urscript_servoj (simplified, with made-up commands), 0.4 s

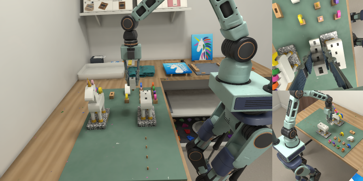R joints -8 25 -18 105 10 51 75, 502 -53 193, 1 0 -100, -100 -1 -1, 29. Torso joints 379. Base. Camera 453 825 547, 3 -91 -42, -100 -2 -4
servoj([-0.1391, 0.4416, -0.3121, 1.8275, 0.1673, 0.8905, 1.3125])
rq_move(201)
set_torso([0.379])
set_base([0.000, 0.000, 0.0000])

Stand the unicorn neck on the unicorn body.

servoj([-0.2967, 0.2926, -0.3028, 1.9978, 0.1148, 0.8684, 1.4934])
rq_move(214)
